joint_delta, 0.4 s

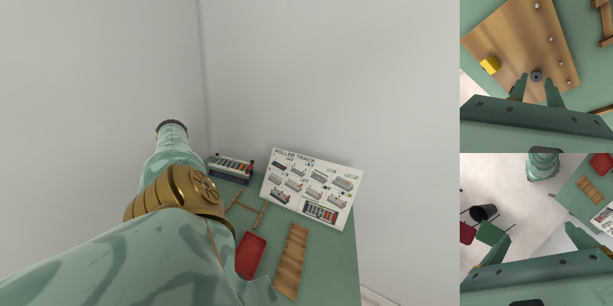R joints 143 33 -102 91 -96 132 -169, 379 -161 1416, 0 0 -100, 0 100 0, 110. L joints 41 92 -134 64 3 33 -22, 5 712 853, 0 0 -100, 100 -3 0, 36. Torso joints 442. Base. Head 72 32. Camera 63 85 1502, 27 81 -53, 95 -31 0

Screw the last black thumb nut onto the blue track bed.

R500501500501500500500500 L463443470456628519391500 B500500500 E500500
